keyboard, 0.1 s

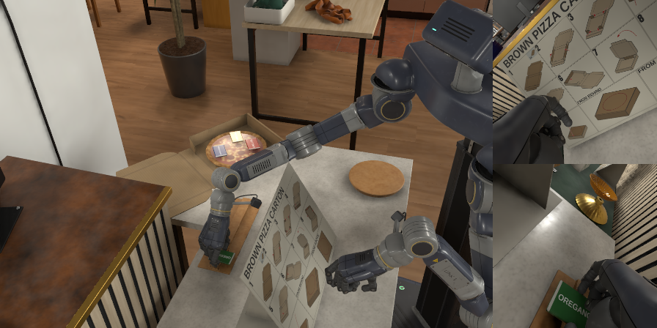R -134 1111 971, 0 100 0, -35 0 -94, 25, tips 16 19 107, 16 74 107, 6 44 73, -10 40 64, -21 39 58. L 193 974 744, -10 99 -4, 98 9 -16, 38, tips 15 -10 113, 15 -83 114, 6 -44 74, -10 -40 66, -21 -39 59. Base. Camera 1121, -3 62 79, 100 5 0

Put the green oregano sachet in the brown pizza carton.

R> r4 s1 x15 middle 0 0 -2 ring 0 0 -2 L> x1
